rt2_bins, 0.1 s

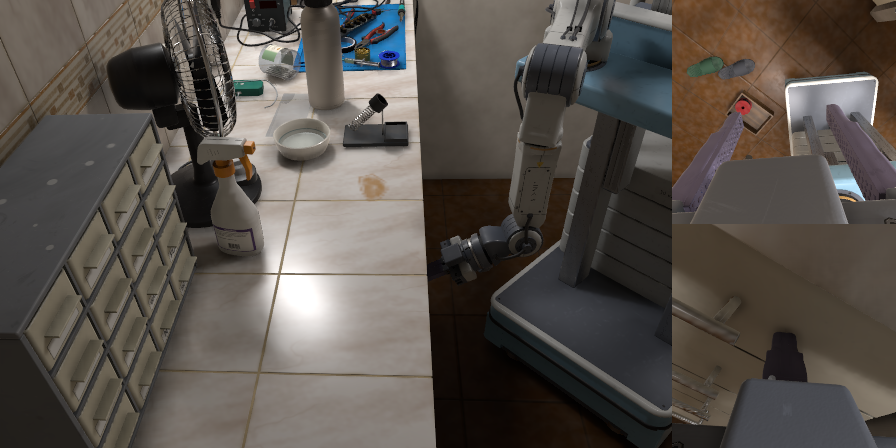R 816 -158 711, 70 -56 -43, -47 -83 31, 0. L 550 262 1084, 0 0 -100, 0 -100 0, 80. Camera 1411 426 1570, -46 -61 -64, -76 65 -7

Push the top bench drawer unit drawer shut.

0 128 128 128 128 128 128 255 128 128 128 128 128 128 0
